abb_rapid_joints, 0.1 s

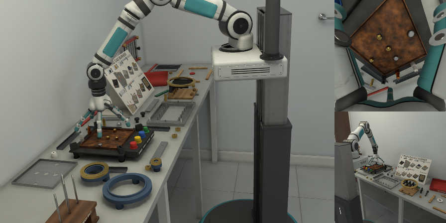R joints -17 57 83 0 40 28, 646 175 101, 0 0 -100, 98 -21 0, 158, tips 0 -115 128, 110 -36 130, 69 94 130, -68 93 131, -111 -36 130. Torso joints 869. Base. Camera 202 1596 735, 11 -92 -37, -99 -8 -8
MoveAbsJ [-16.6,56.8,82.8,-0.1,40.2,28.5], vmax, fine, tool0;
g_MoveTo 158.1;
Set_thumb [0.0,-115.3,128.3];
Set_index [110.4,-35.8,130.1];
Set_middle [68.7,94.1,130.1];
Set_ring [-67.9,93.2,130.6];
Set_little [-111.0,-35.9,130.1];
Set_torso [868.8];
Set_base [0.0,0.0,0.0];

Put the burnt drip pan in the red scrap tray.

MoveAbsJ [-16.6,57.1,82.5,-0.1,40.1,28.5], vmax, fine, tool0;
Set_thumb [0.0,-114.7,128.7];
Set_index [110.0,-35.5,130.4];
Set_middle [68.2,93.6,130.4];
Set_ring [-67.8,93.7,130.3];
Set_little [-110.3,-35.7,130.4];
Set_base [-0.1,0.0,0.0];
